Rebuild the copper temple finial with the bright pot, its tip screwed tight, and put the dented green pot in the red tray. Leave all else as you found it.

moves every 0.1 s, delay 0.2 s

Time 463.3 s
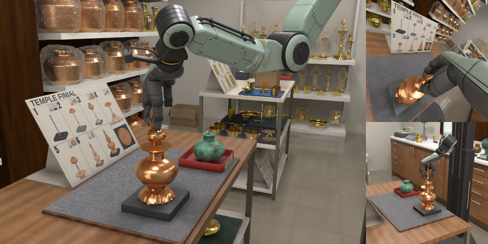C515 R483556462500600500473500596023t520534649i531576650m508576650r487552567e567514478

Rt499497500i500504500m500504500
Rt499493499i499509499m500507500r500498504
Ri499507500r500497508
Rt500498500i500503500r500497509
R500500500500495500500t500501500r500499507
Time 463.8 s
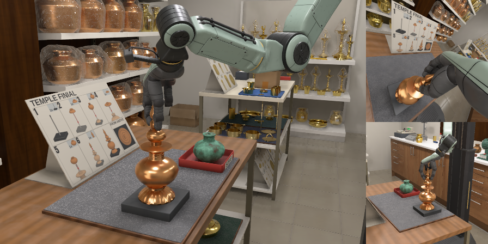C515 R483556462500600500473500596034t520529649i531582650m508582650r487551569e567514478

R500500500500479500500r500499505
R500500500500465500500r500500503
R501500501500459501500m501500500
R501500501500459501500
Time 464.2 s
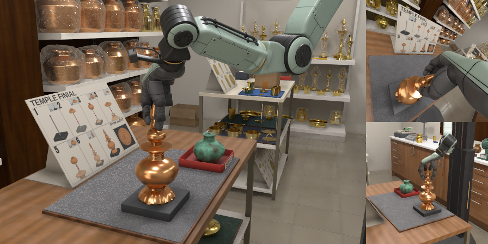C515 R482557462501600500453500588036t520529649i531583650m508584650r487548579e573520482

R501500500499459500500
R500500500499461500500
R499500500499463501500
R500500500499464501500
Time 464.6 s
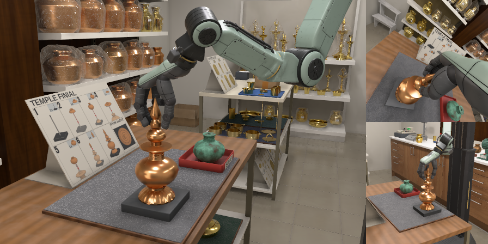C515 R483557462501600501410501544036t520529649i531583650m509584650r487549580e584527492

R500500501499464500500
R500500501499465500500
R499499500499466501500
R499500500499466500500
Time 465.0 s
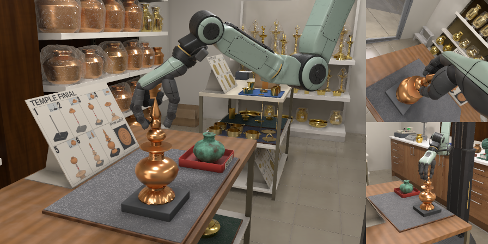C515 R483557462501600501401501490036t520529649i531583650m509584650r487549580e587530499

R500500500499466500500
R500500500499465500500
R500499500499464500500
R499499500499464499500
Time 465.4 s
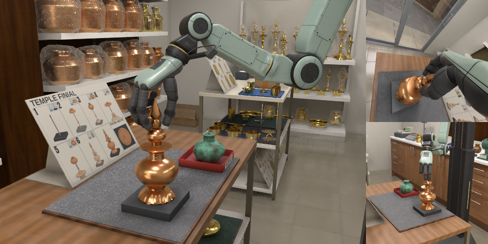C515 R483557462500600501419500441036t520529649i531583650m509584650r487549580e582528503

R499500500500462499500
R499500501500460499500
R500499501499459499500
R500499500499458499500
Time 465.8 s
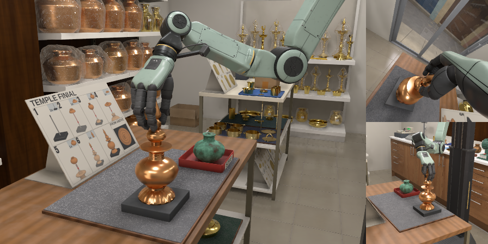C515 R483557462499600501464501407036t520529649i531583650m509584650r487549580e569522504

R500499500500458499500
R499499500500459499500
R500499499500460499500
R500498499500464499500
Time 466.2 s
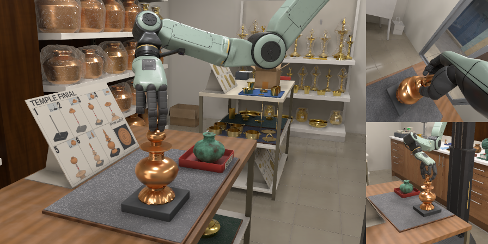C515 R483557462499600500527500404036t520529649i531583650m509584650r487549580e552509502

R500498500500478499500
hold
hold
hold
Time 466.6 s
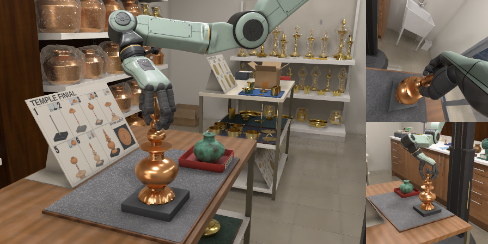C515 R483557462500600499564499423036t520529649i531583650m509584650r487549580e543500498

Rt500501500i500497500m500498500
Rt500505500i500494500m500494500
Ri500494500
Rt500504500i500494500m500494500
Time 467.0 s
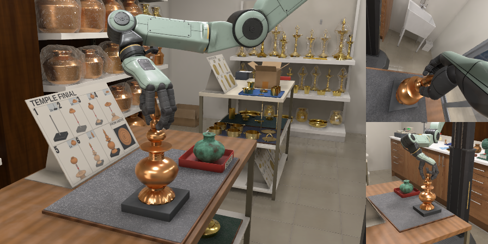C515 R483557462500600500564500423034t520529649i531582650m509582650r487549580e543500498

Rt500504500i500494500m500494500
Rt500499500i500494500m500494500
Ri499493500m500499500
Rt500503499i499498499m499497498
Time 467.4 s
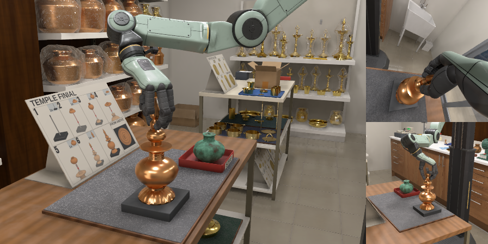C515 R483557462500600500564500423023t520533649i531575650m509576650r487549580e543500498

Rt501510498i499497498m499496498r500500498
Rt501514497i499496498m500494498r500500496
R500499501500503500500t501511498m500496499
R500499500501517500500t501509498m500495498r500500496
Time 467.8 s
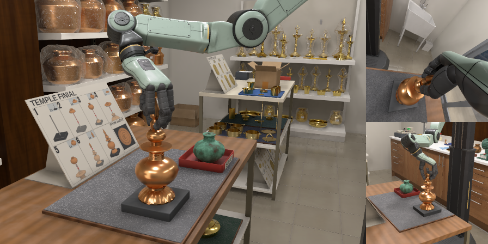C515 R483557462500600500564500423020t519534648i531572650m508574650r487549578e543500498

R500500500501531500500r500500497
R501500500500539501500t501509498r500500497
R500500501499542501500t501511497i499494498m500494498r500501497
R500500501499542501500t501512497r500501497
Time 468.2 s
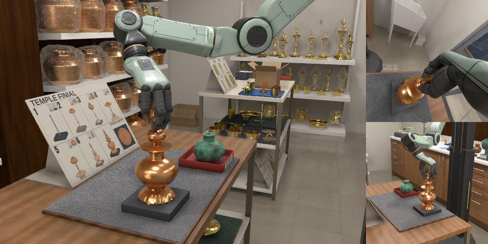C515 R483557462501600501536501407020t520534648i531573650m508574650r487549574e553510502

R500500501500542500500t501512497i499493498m499493497r500501497
R501500501500542500500r500501497
R501500500500540501500t502512497
R501500501500538501500r500501498
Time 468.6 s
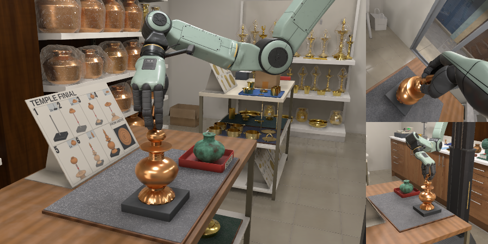C515 R483557462501600500472501404019t519535648i531573650m508574650r487550570e570523504

R501500501501536501500
R501500501501535501500
R501499501501535500500
R501499501501535500500
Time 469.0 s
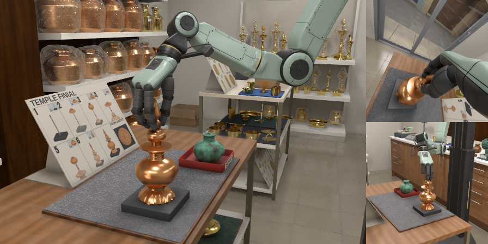C515 R483557462500600500424500435019t519535648i531573650m508575650r487551567e583528503

R501500501501534501500
R501500501501534500500
R501499501501534500500
R501500501501535500500
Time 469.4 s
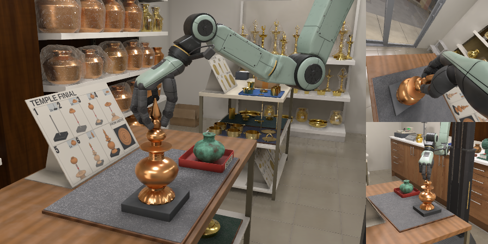C515 R482557462500600499403500477019t519535648i531573650m508575650r487551567e587530500

R501500500501536500500
R501499500502537499500
R501499500501538499500
R501500500501540499500
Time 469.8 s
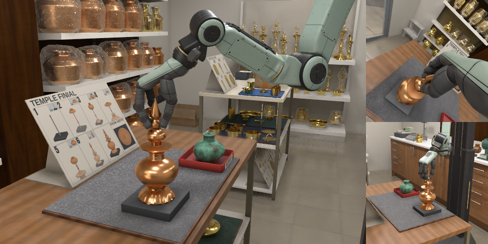C515 R482557462499600499407500537019t520536648i532573650m508574650r487551567e584527492

R501499500501541499500
R501499500501541499500
R501499500501539499500
R502499500501525499500t500511497i498492497r500501500
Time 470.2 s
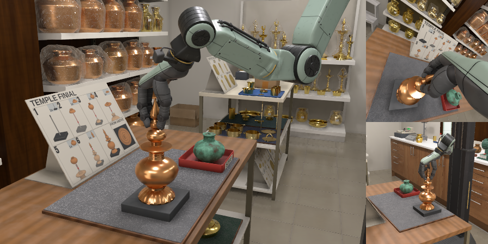C515 R482557462500600499446500584019t520535648i532573650m508574650r487551567e572519482

hold
hold
Rt500509498i498493498m500495498
Rt500503499i499497499m500498499
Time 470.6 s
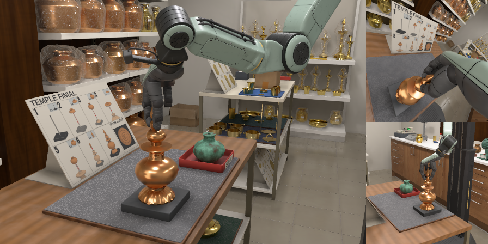C515 R482557462500600501473499596019t520535648i531573650m508574650r487552567e567514478

Rt499500500i501500500m500501500
Rt500499500i500501500
Rm500501500
R501499501t500499500i499501500m500501500
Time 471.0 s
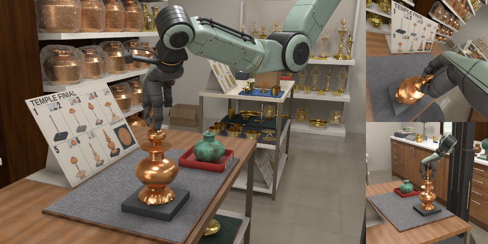C515 R483557462500600501473499596022t520534649i532575651m508575650r487552567e567514478

Rt500497500i500502500m500503500
R500500500t500494500i499507499m500507500r500498503
Rt500494500i499509499r500499506
Rt500497500i499506499r500499506
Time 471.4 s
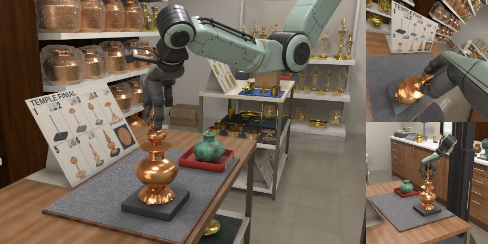C515 R483557462500600501473500596029t520531649i531578650m508579650r487551568e567514478

R500500500500498501500t499500500i500501500r500499507
R500500500500484500500t500501500r500499506
R500500500500468500500r500498505
R500500501499461500500
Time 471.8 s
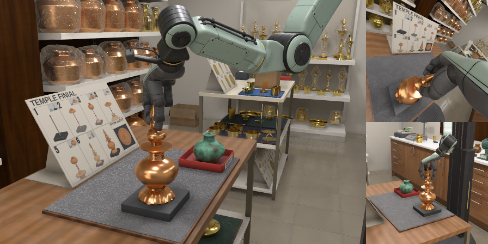C515 R483557462500600501463500593036t519528649i531583650m508583650r487550577e569517480

R501500501499459500500
R501500501500459501500
R500500501500461501500
R499500500499462500500
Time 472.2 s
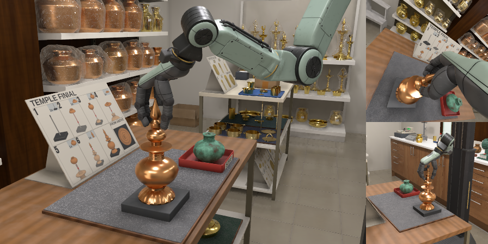C515 R483557462501600501416500555035t520529648i531583650m508583650r487548579e581526489

R500500500499463500500
R500500500499464501500
R500500501499466501500
R500500501499466500500
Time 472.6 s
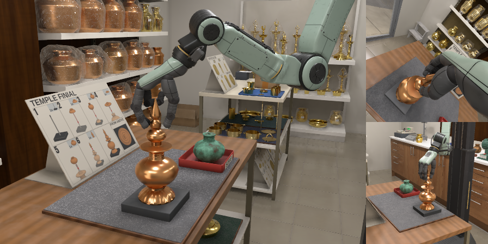C515 R483557462500600501400500500035t520529648i531583650m508583650r487548579e587529498

R499500500499466500500
R499500500499466500500
R500500500499465500500
R500500500499464500500
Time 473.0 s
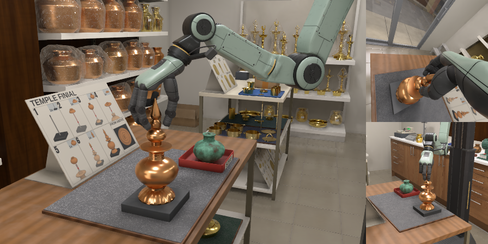C515 R483557462500600501413500451035t520529648i531583650m508583650r487548579e585529502

R499500501499464499500
R499499501499463499500
R499499500500461499500
R499500500500460499500
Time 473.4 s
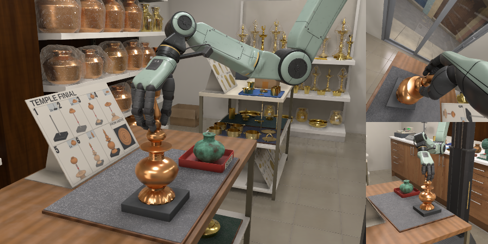C515 R483557462499600501453500412035t520529648i531583650m508583650r487548579e574525504

R499499500499459499500
R500499500499457499500
R500499500500458499500
R500498500500460499500
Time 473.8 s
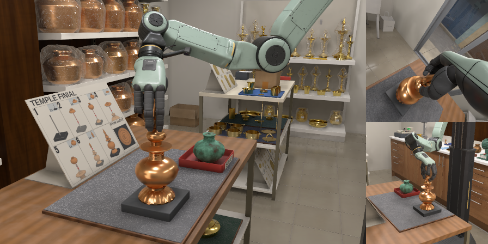C515 R483557462499600500514500401035t520529648i531583650m508583650r487548579e558514503

R500498500500462499500
R500498500500473499500
hold
R501499500501498500500
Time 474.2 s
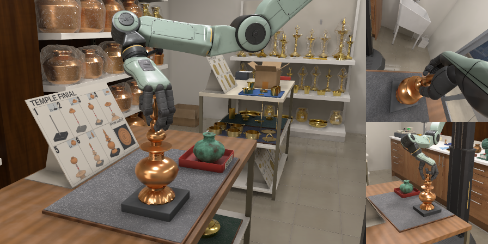C515 R483557462500600499563500422035t520529648i531583650m508583650r487548579e544500498

hold
Rm501499500
Rt500504500i500496500m501495500
Ri500495500
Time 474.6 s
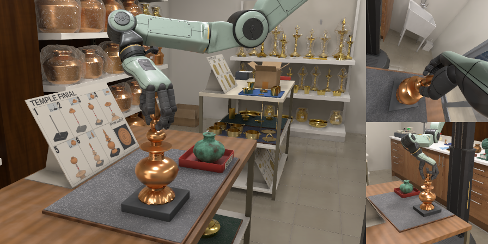C515 R483557462500600500564500423035t520529648i531583650m508583650r487548579e544500498

Rt500504500i500495500m500494500
Rt500504500i500495500m500494500
Rt500499500i500495500m500494500
Ri500495500m500499500
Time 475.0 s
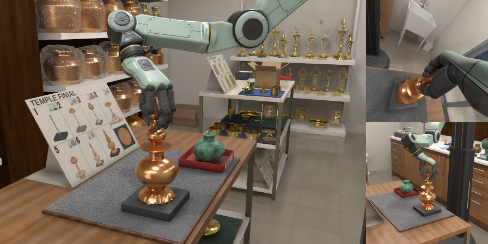C515 R483557462500600500564500423025t520532649i531577650m508576650r487548579e544500498

Ri500495500
Rt500501500i500499500m500498499
Rt500506499i499498499m499495498r500500499
R500500501500501500500t500509498i499497498m499494498r500500496
R500500501500512500500
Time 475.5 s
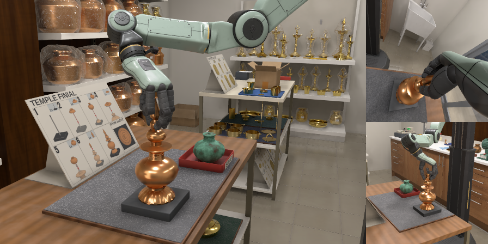C515 R483557462500600500564500423024t520531649i531573650m509574650r487548579e544500498

R499500500500528500500t501509498i499496499m500494498r500500496
R500500500500538500500r500500497
R500500501500541501500t501509498i499495499r500500497
R500500501499542501500t501511497i499494498m500493497r500501497
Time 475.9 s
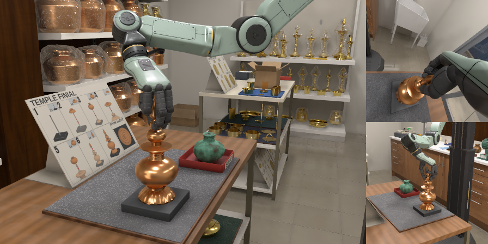C515 R483557462500600501540501408021t520533648i531573650m508574650r487548575e552509502

R500500501499542500500m500492497r500501497
R500500501500542500500r500501497
R501500501500541501500r500501497
R501500501500539501500m499492497
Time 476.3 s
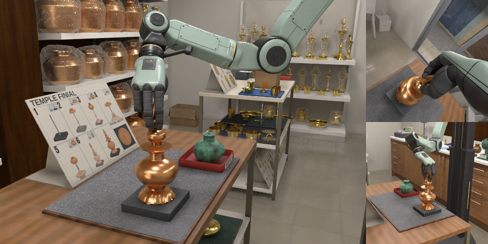C515 R483557462501600500477500403021t520534648i531573650m509574650r487549571e569522504

R501500501500537501500
R501500501501536500500r500502499
R501500501501535500500
R501500501501534501500
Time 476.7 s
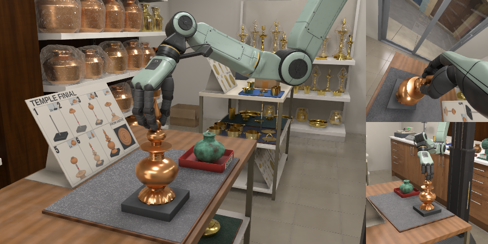C515 R482557462500600499426500432020t520534648i531573650m508574650r487550568e582528503

R501500501501534501500
R502500501501534500500
R502500501501534500500
R501500501501535500500t499510498i499493498
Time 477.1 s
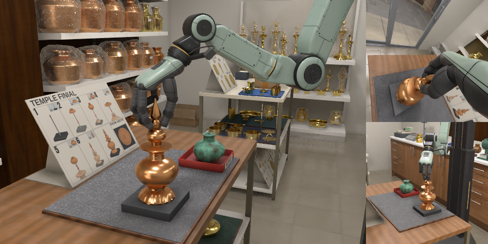C515 R482557462500600499402500479020t520534648i531574650m508574650r487552568e587530500

R502500501501536499500
R502500500501537499500
R502500500501538499500
R502500500501539499500
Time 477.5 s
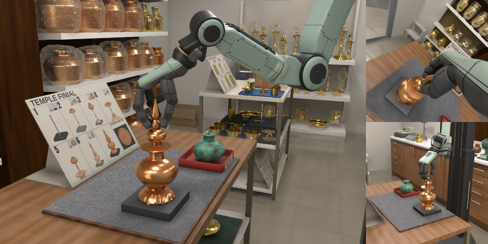C515 R482557462500600499403500526020t520534648i531574650m508574650r487552568e586529495

R502500500501541499500
R502500500501541499500
R502500500501541499500
R502499500501530499500
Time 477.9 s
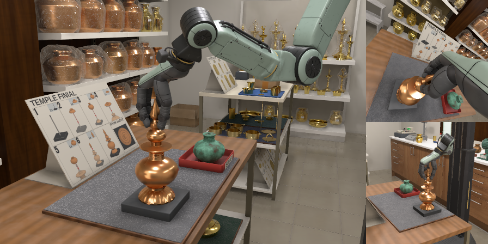C515 R482557462499600499441500581020t520534648i531573650m508574650r487552568e574520483

R502499500501513498500
hold
hold
Rt499507499i499496499m500494498
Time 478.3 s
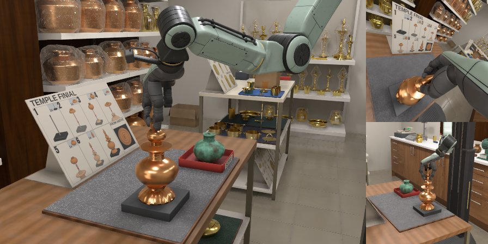C515 R482557462500600500473500596020t520534648i531573650m508574650r487552568e567515479

Rt500502500i500499500m500498500
Rt500499500i500501500m500501500
hold
Rm500501499
Rt500499500i500501500
Rt500497500i500503500m500503500
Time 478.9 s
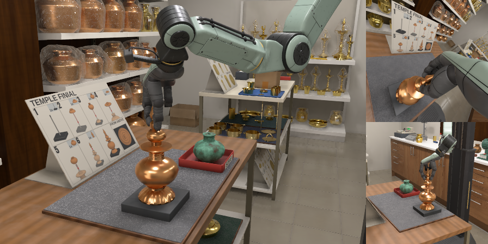C515 R482557462500600500473500596024t520532649i531575650m508575651r487552568e567515479

Rt500494500i499508499m500508500r500498504
Rt500496500i499509499r500497507
Rt500499500i500505500r500497508
R500500500500496500500i500501501r500499507
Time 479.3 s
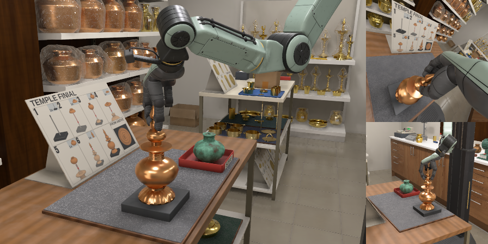C515 R483557462500600500473500596036t520528649i531583649m508582650r487550571e567515479

R500500500500481500500r500500505
R500500500500466500500i500499500r500500503
R501500500500460501500
R501500501500459501500
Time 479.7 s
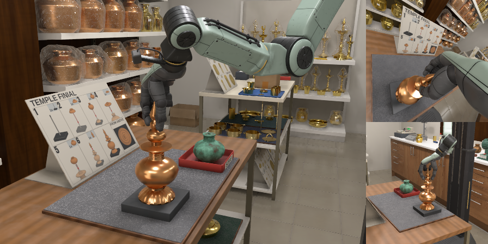C515 R483557462501600500447500585036t520528649i531584650m508584650r487549579e573520482

R500500501500459500500
R499500500499461500500
R499500500499463501500
R500500501499464501500
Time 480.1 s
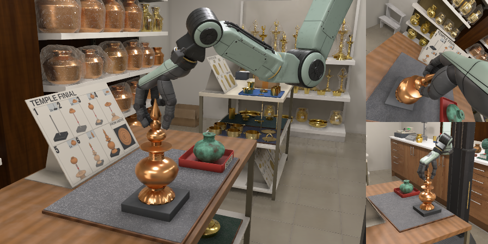C515 R483557462501600501408501539036t520528649i531583650m508584650r487548579e584527492

R501500501499464500500
R500500500499465500500
R499500500499466501500
R499500500499466500500
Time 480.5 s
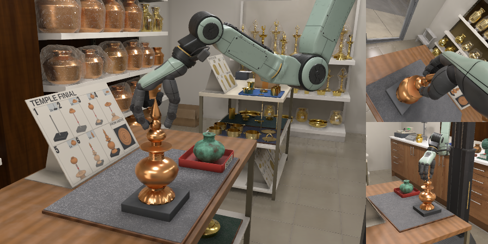C515 R483557462501600501400501491036t520528649i531583650m508584650r487548579e587530498

R499500500499466500500
R499499501499465500500
R500499501499464499500
R500500500499464499500
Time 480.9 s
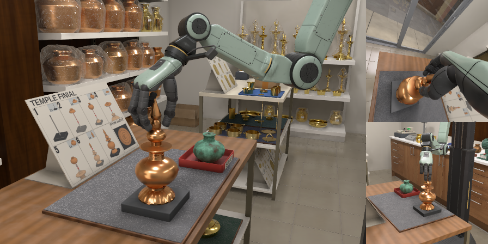C515 R483557462500600501422500437036t520528649i531583650m508584650r487548579e582528503

R499500500499462500500
R499499500500460499500
R499499500500459499500
R499499500499459499500
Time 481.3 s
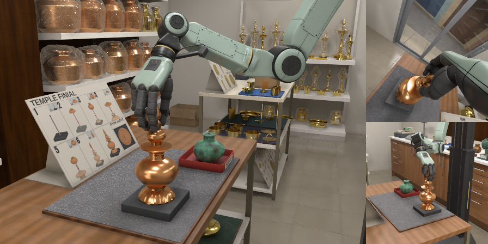C515 R483557462500600501470501405036t520528649i531583650m508584650r487548579e569522504

R500499500499458499500
R500499501500458499500
R500498500500460499500
R500498499500463499500
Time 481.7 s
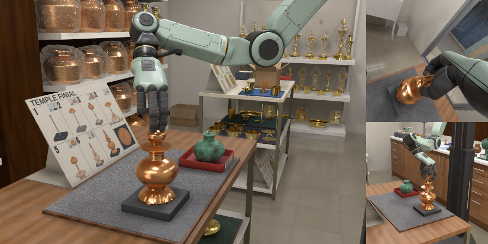C515 R483557462499600500533500405036t520528649i531583650m508584650r487548579e553510502

R500498500500477499500
R500498500500492500500
hold
hold
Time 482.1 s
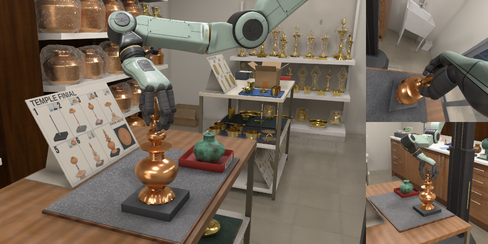C515 R483557462500600500564500423036t520528649i531583650m508584650r487548579e544500498

Rt500501500i500498500m500498500
Rt500505500i500495500m500494500
Ri500495500
Rt499504500i500495500m500494500
